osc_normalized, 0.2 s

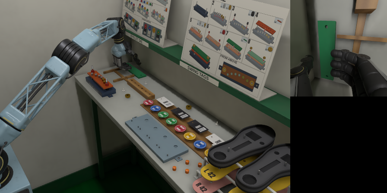R 910 371 30, 19 -1 -98, -98 4 -19, 55, tips 0 -90 175, 30 -12 157, 0 -12 156, -30 -12 156. Base. Camera 68 -1015 783, 50 70 -51, 81 -58 -1

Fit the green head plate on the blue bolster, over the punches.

[-0.002, -0.005, -0.015, 0.000, 0.000, 0.000, 0.26, 0.000, 0.000, 0.000, 0.000, 0.007, 0.015, 0.000, 0.007, 0.015, 0.000, 0.008, 0.015, 0.000, 0.000, 0.000]
